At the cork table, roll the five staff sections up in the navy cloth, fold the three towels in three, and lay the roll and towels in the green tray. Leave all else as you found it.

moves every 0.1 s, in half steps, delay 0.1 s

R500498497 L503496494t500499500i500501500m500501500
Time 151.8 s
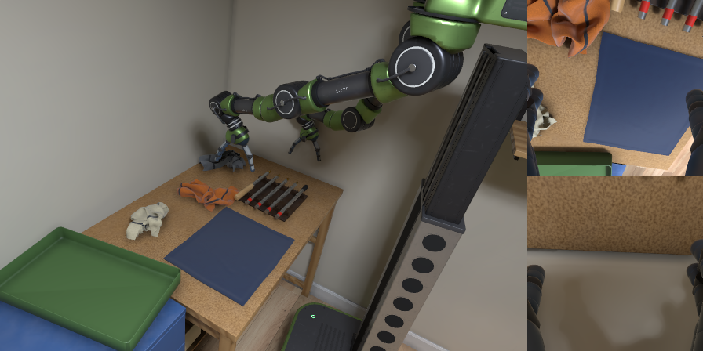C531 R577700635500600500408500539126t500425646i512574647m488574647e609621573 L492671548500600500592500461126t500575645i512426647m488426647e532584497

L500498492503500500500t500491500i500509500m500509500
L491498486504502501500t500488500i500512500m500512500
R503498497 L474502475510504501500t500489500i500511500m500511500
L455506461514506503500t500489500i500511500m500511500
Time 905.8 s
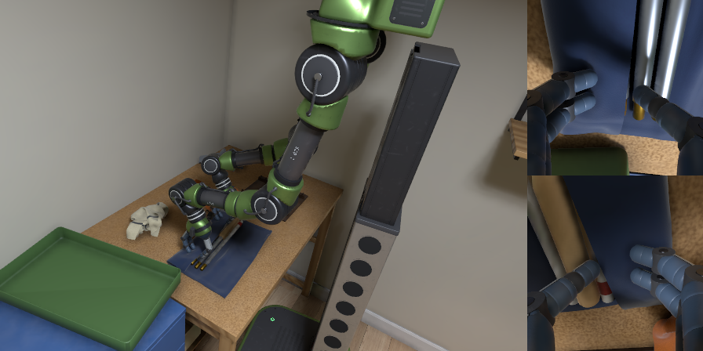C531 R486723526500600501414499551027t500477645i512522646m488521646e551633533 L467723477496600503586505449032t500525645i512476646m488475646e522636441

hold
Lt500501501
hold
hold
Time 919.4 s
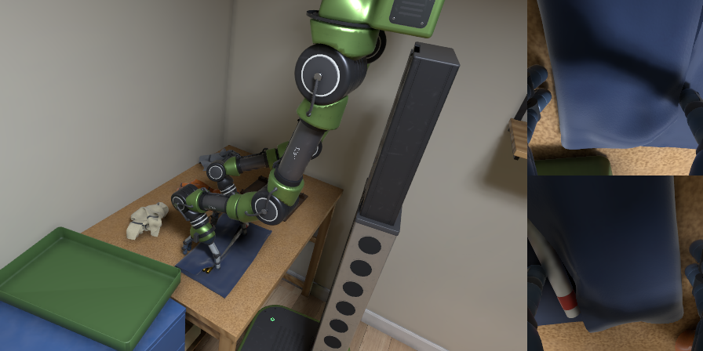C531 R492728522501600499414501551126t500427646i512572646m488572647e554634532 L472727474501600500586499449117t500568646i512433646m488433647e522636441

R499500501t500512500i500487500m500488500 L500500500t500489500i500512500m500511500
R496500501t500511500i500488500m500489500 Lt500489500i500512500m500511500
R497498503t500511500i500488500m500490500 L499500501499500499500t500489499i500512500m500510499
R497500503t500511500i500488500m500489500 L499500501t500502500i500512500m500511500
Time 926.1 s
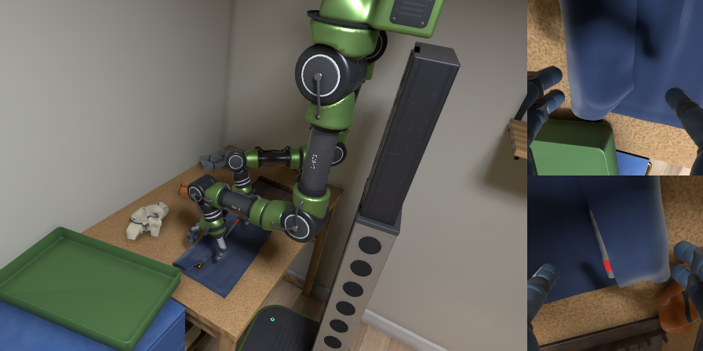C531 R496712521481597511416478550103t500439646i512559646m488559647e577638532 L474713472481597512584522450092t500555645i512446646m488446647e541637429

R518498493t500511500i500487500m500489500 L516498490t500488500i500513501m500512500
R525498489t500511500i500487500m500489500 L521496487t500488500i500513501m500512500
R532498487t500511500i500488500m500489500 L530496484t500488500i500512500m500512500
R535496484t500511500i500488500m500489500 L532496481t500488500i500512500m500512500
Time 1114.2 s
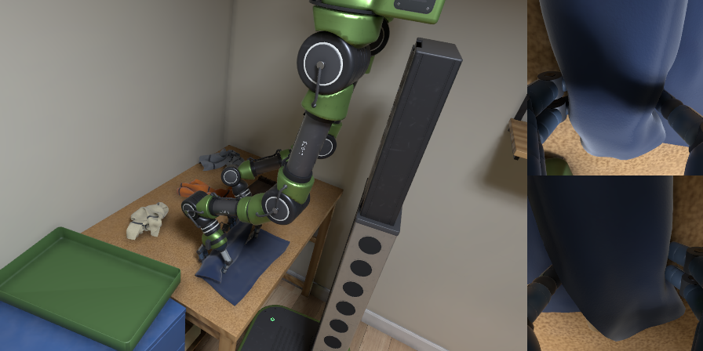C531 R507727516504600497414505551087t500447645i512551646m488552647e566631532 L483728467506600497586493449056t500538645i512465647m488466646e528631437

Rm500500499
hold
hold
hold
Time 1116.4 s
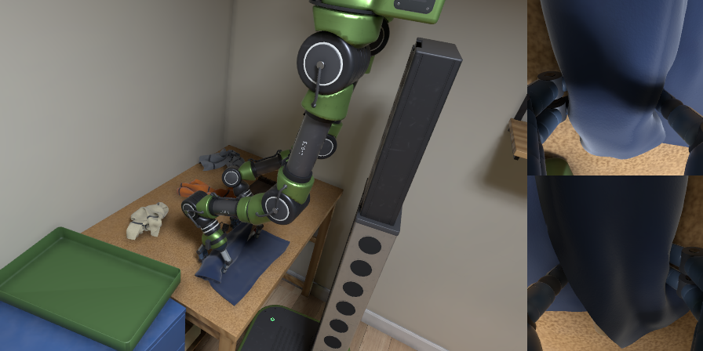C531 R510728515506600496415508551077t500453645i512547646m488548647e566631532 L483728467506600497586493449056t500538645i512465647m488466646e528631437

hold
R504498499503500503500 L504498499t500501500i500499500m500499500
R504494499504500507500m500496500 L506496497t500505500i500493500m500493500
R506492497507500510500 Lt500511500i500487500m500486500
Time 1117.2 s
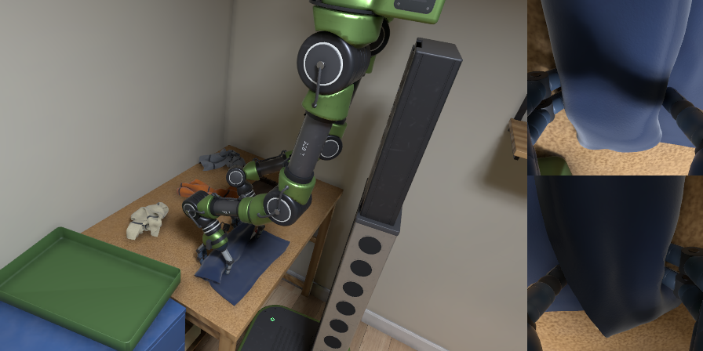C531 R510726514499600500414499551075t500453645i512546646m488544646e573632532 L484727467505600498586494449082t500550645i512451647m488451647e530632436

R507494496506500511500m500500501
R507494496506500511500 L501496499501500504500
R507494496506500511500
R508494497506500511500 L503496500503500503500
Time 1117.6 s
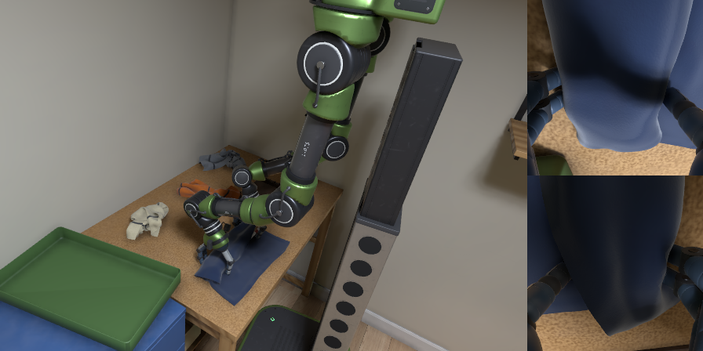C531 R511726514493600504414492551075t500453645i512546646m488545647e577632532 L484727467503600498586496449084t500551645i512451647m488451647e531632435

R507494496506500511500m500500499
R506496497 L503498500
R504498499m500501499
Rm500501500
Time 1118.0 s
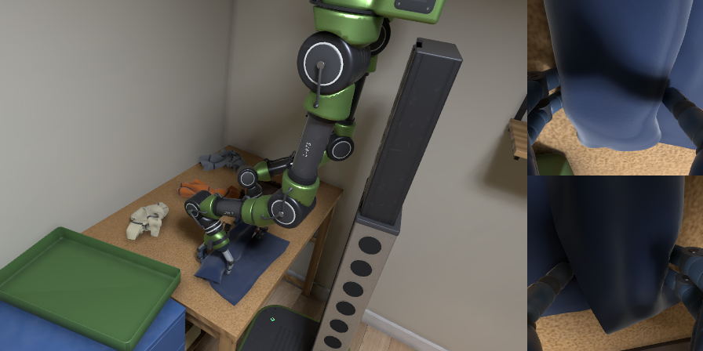C531 R512725513487599507415485551075t500453645i512546646m488545647e582632533 L484727467502600499586498449084t500551645i512451647m488451647e532632434

hold
hold
hold
hold
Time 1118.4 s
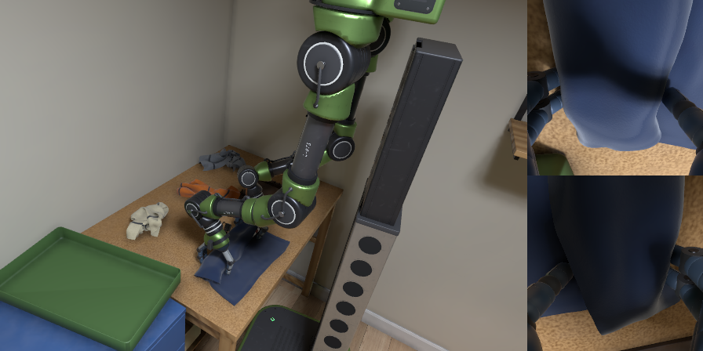C531 R512725513487599507415485551076t500453645i512546646m488546647e582632533 L484727467502600499586498449084t500551645i512451647m488451647e532632434

hold
hold
hold
hold
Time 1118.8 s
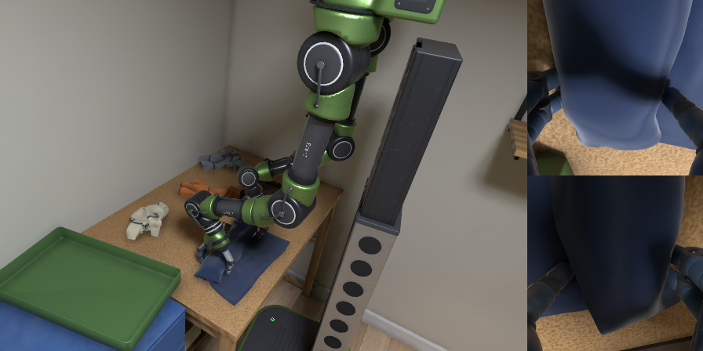C531 R512725513487599507415485551076t500453645i512546646m488546647e582632533 L484727467502600499586498449084t500551645i512451647m488451647e532632434

R501498499501500501500 L501496499500500503500
R504494499503500503500 L501494499503500506500
R506490497504500507500 L504490499506500508500
R507484496506500508500 L506486497507500513500
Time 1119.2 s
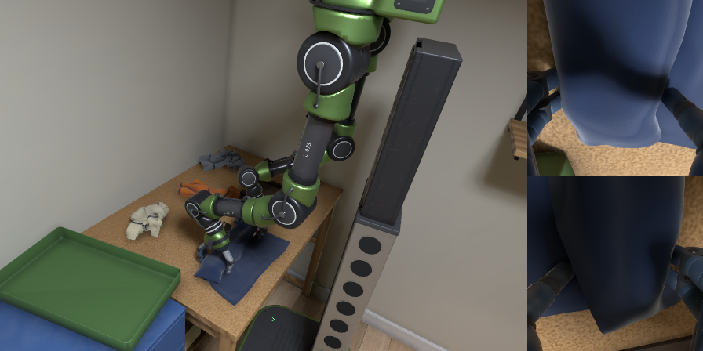C531 R512725513486599508415484551076t500453645i512546646m488546647e582632533 L484726467501600500586499449084t500551645i512451647m488451647e533632434

R510480496506500511500 L508478497509500514500
R508474494507500513500 L510470496509500517500
R511470494507500513500 L510464496510500518500
R511466494506500511500 L508460494511500520500
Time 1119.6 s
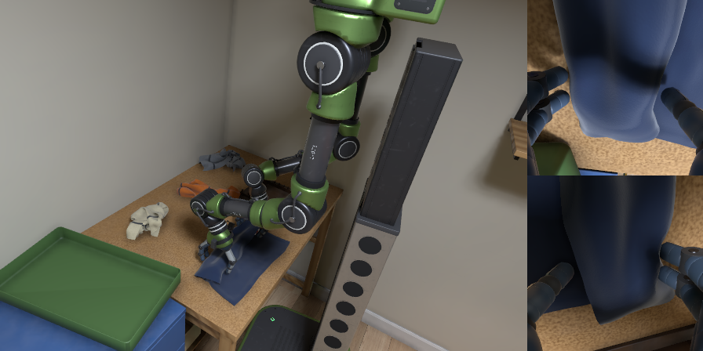C531 R513721513479597512417476550076t500453645i512546646m488546647e589632535 L485722466492600505585509449084t500551645i512450647m488451647e542632428

R511466494504500507500 L508460494511500517500
R510468496 L510462493510500516500
R508476497 L508468494507500513500
R506484497501500501500 L506478497
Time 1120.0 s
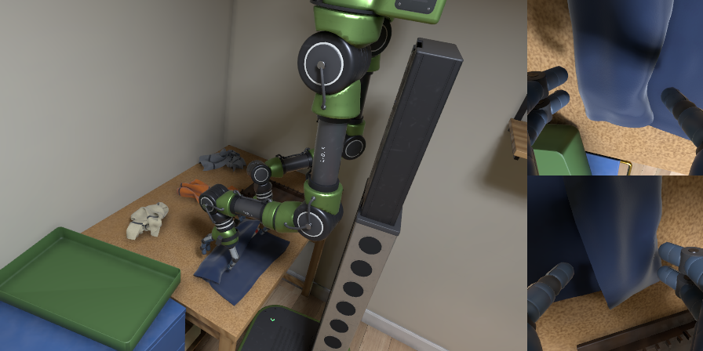C531 R515716512476596514418472549076t500453645i512546646m488546647e592631536 L486716466483598511584520450084t500551645i512450647m488451647e549631424

R503492497 L503488500
R501496499 L503494500501500501500
hold
hold
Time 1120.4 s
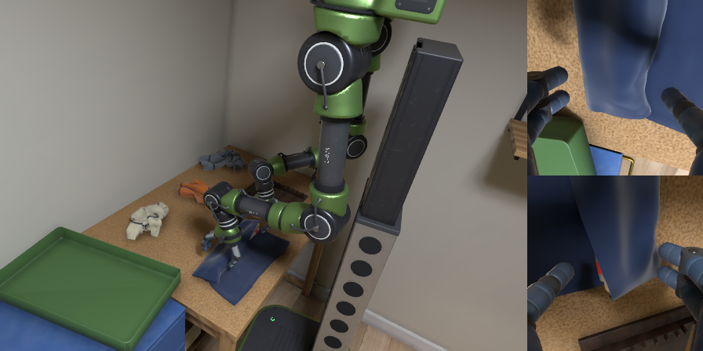C531 R515714512475596515418471549076t500453645i512546646m488546647e593631537 L486714465480597512583524450084t500551645i512450647m488451647e552630421

hold
R506498497t500504500i500496500m500497500 L506500497t500496500i500503500m500503500
R508498494499500499500t500512500i500488500m500488500 L510500496t500488500i500511500m500512500
R516500490t500512500i500488500m500488500 L517500491499500499500t500488500i500512500m500512500
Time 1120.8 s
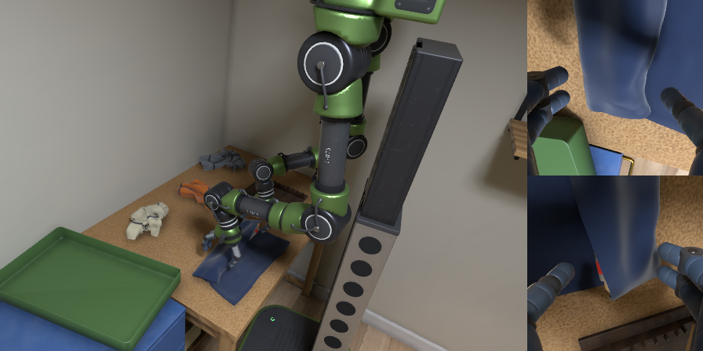C531 R515714511475596515418471549072t500455645i512544646m488545647e594631537 L487714465480597513583524450080t500549645i512452647m488452647e552630421

R523500486497500497500t500512500i500488500m500488500 L527500487t500488500i500512500m500512500
R531500480497500494500t500512500i500488500m500488500 L534500483t500488500i500512500m500512500
R534498477497500494500t500503500i500498500m500498500 L541500479499500499500t500488500i500512500m500512500
R537498477497500494500t500507499i500495499m500494499 L542498477t500498500i500502500m500502500
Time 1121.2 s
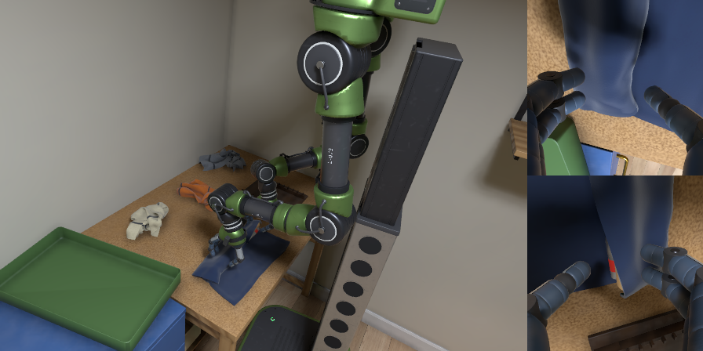C531 R520714508478597513417474550041t500471645i512529647m488529647e595631538 L492714463480597512584523450045t500531646i512469647m488469647e556629418

R538498476496500496500t500501500i500499500m500499500 L544498479500500497500t500494499i500505499m500505499
R538500476496500496500t500505499i500496499m500495499 L542500480500500497500t500499500i500501500m500501500
R538500476496500493500t500501500i500498500m500497500 L541500479499500496500t500493499i500506499m500505499
R538500476496500493500t500503500i500498500 L542502477497500497500t500498500i500503500m500502500
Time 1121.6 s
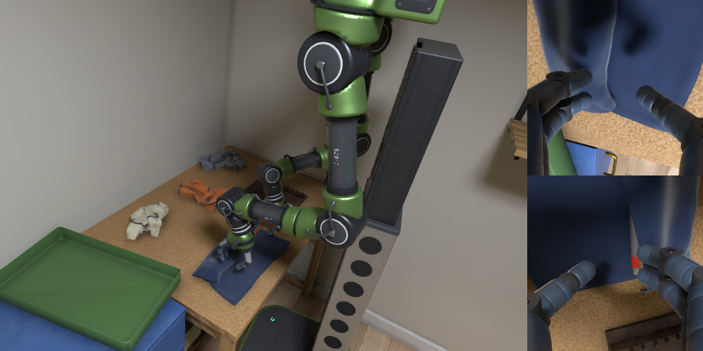C531 R525714505480597512417477550035t500474645i512527646m488527646e597630540 L498714459482598512584522450039t500528645i512472647m488472646e560628415

R538500476496500493500t500507498i500495499m500495499 L542502477496500496500t500497500i500503500m500503500
R541504476496500493500t500501500i500500501m500499500 L544504476497500494500t500493498i500506499m500506499
R544508476496500493500t500497501i500500501 L542508474496500493500t500499500i500501500m500501500
R544512476496500493500m500502501 L542512474496500493500t500502501
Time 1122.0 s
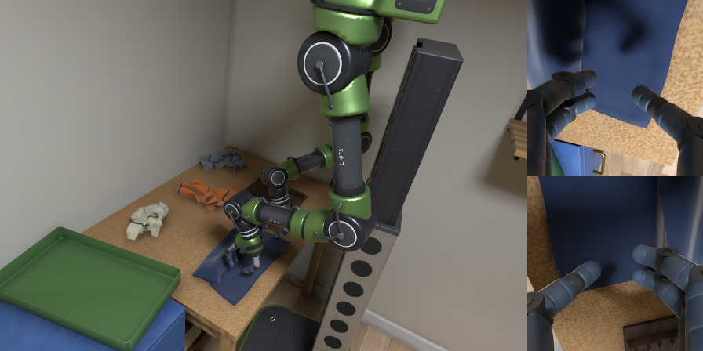C531 R532714500484598509416481551029t500478644i512525646m488524646e599630542 L506714455484598510584519450028t500522644i512477646m488477646e564626411

R541514476494500492500 L541514476496500493500i500498501m500498501
R535518479494500492500 L535518479496500493500
R530522481494500492500 L530520481494500492500
R521526487494500492500 L521526487494500492500t500501500
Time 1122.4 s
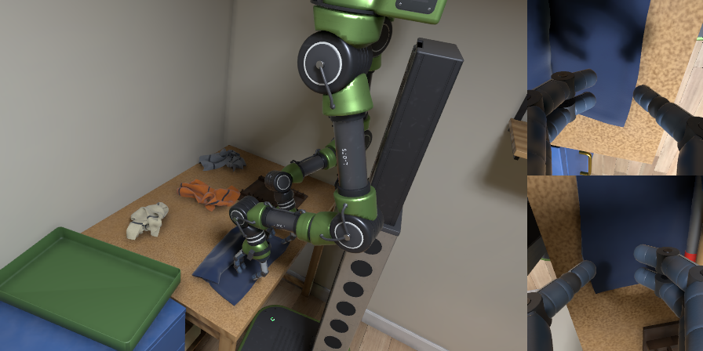C531 R539717496489599507415487551034t500474645i512525647m488525647e599629544 L512717451488599507585514449033t500525646i512475647m488475647e567625409

R514528491494500492500 L514528491496500490500
R507524496494500492500 L510526496497500492500
R506518497 L504518499497500494500
R503510500 L503510500
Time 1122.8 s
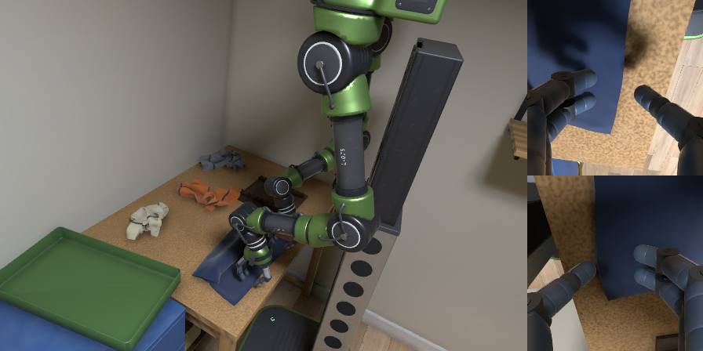C531 R541721495493600504415492551034t500474645i512525647m488525647e598630543 L515721450494600505586508449034t500526646i512475647m488475647e566625410

hold
hold
hold
R501502499 L500502500
R501506499499500499500 L499506501499500499500
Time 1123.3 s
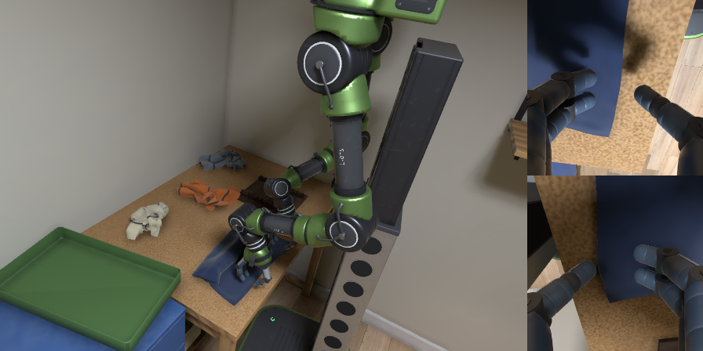C531 R542722495494600503415493551034t500474645i512525647m488525647e597630543 L515722449494600504586507449034t500526646i512475647m488475647e565626411

R503514497 L497514503
R506520497 L497520503497500497500
R507524496500500497500 L496524501
R507524496499500496500 L494524503500500497500
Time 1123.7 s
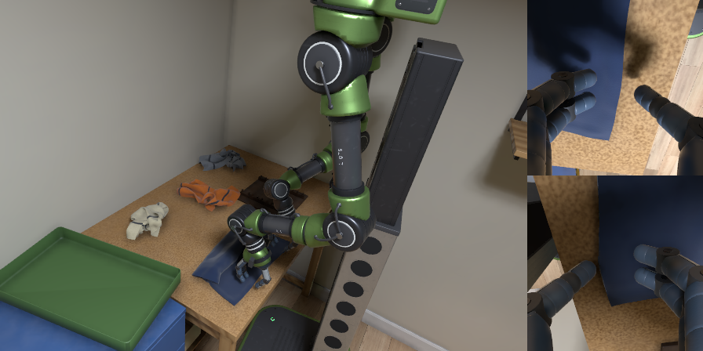C531 R542725494495600503415494552034t500474645i512525647m488525647e596630542 L515725450495600503586506449034t500526646i512475647m488475647e562627412

R506520497 L496520501500500497500
R504514499 L499514501
hold
hold
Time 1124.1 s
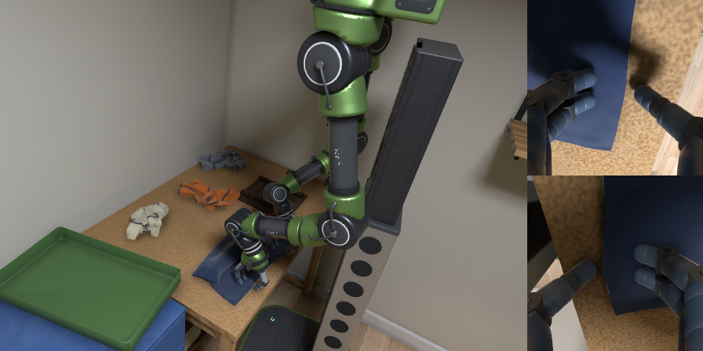C531 R543728494496600502414496552034t500474645i512525647m488525647e595631541 L514728450497600503586504449034t500526646i512475647m488475647e561628414

hold
R499502501t500504500i500496500m500496500 L499500501t500496500i500505500m500504500
R497502503t500505500i500495500m500495500 L497502503t500495500m500505500
R494502503t500505500i500495500m500495500 L494502503t500495500i500506500m500505500
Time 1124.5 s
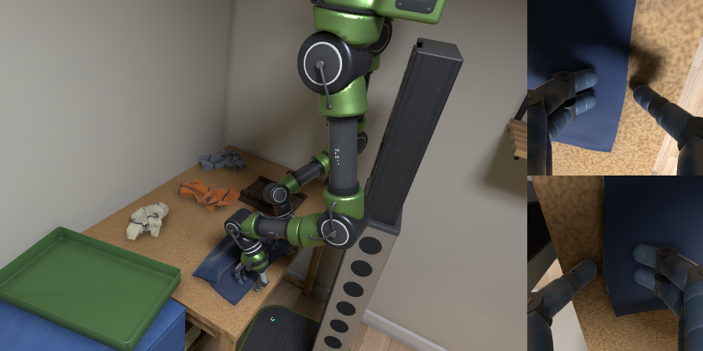C531 R543728494496600502414496552031t500476645i512524647m488524647e595631541 L514728450497600503586504449031t500524646i512477647m488476647e561628414

R494500503500500503500t500505500i500494500m500495500 L494500503501500501500t500495500i500506500m500505500
R494500503t500505500i500494500m500494500 L494500503t500495500i500506500m500505500
R496500504t500505500i500494500m500495500 L494500503500500503500t500495500i500506500m500505500
R496500504501500501500t500505500i500494500m500494500 L494500503500500503500t500495500i500506500m500505500
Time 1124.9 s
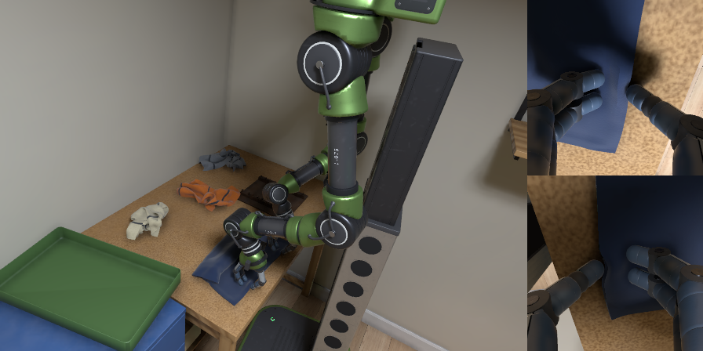C531 R542728495495600502415495552019t500482645i512518647m488518647e595631541 L513728451496600503586505449019t500518646i512483647m488482647e560628415

R494500503t500505500i500494500m500494500 L494500503t500495500i500506500m500505500
R494500503503500503500t500505500i500494500m500494500 L494500503501500501500t500495500i500507499m500505500
R494500503t500505500i500493499m500494499 L494502506503500503500t500495500i500507499m500506500
R496500504503500506500t500505500i500493499m500494499 L496502504503500506500t500495500i500507499m500506500
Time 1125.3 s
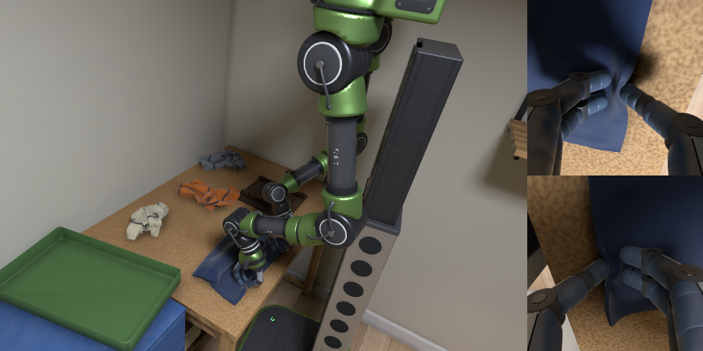C531 R541728495494600503415493552007t500488645i512512647m488512647e594631541 L511728452495600504586507449007t500512646i512489647m488487647e560628415

R496502504503500506500t500505500i500494500m500494500 L496500504503500506500t500495500i500506500m500506500
Rt500505500i500494500m500495500 Lt500494500i500505500m500506500
R499500501i500494500m500494500 Lt500493499i500506499m500506499
Rt500502499i500493499m500493499 Lt500498499i500507499m500507499
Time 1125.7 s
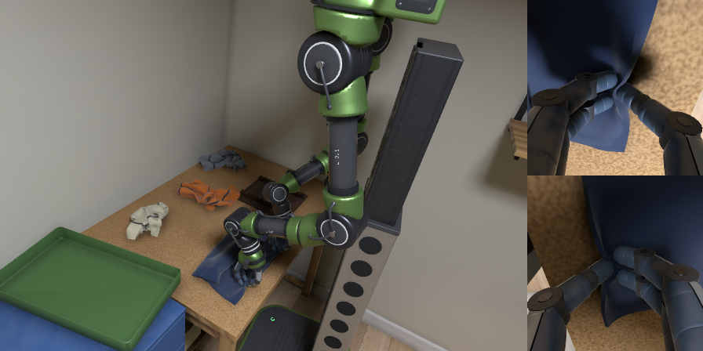C531 R540728496492600505415490551001t500490647i512507648m488508648e595631541 L511728452492600505586510449000t500510647i512493648m488492648e560628414

Ri500496499m500492499 Li500504499m500508499
Rt500510496i500493497m500493497 Lt500487494i500509496m500509496
Rt500519491i500486493m500488493 Lt500478489i500515492m500515492
Rt500527486i500481490m500482490 Lt500471484i500520489m500519489
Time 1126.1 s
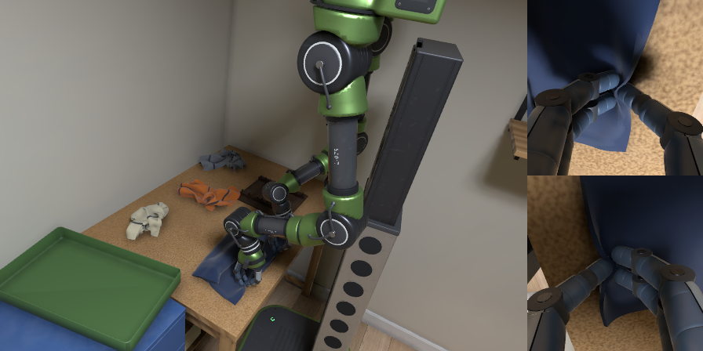C531 R540728496491600505415490551000t500490647i512505648m488506648e595631541 L510728452492600505585510449000t500510647i512495647m488494648e560628414

Rt500527485i500479489m500480489
Ri500480489 Lt500473485
hold
R500500500 L500500500
R500496500 L500498500
R497490503501500501500 L497490500501500501500
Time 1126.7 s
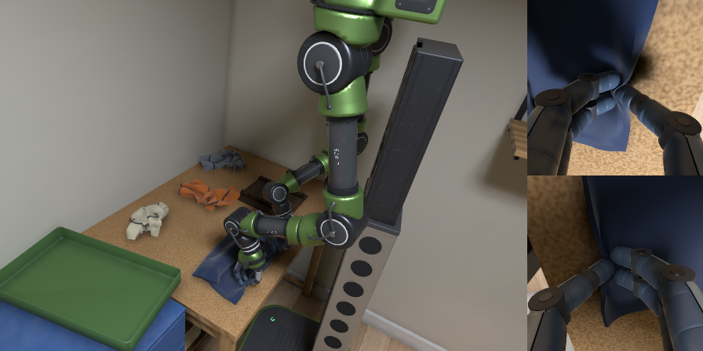C531 R540728496491600505415490551000t500491646i512505647m488506647e595631541 L510728452492600505585510449000t500509646i512495647m488494647e560628414

R496480504503500503500 L494482503501500504500
R493474504501500504500 L493474504501500504500
R493470504501500504500 L492470506503500506500
R493472504501500504500 L493472504
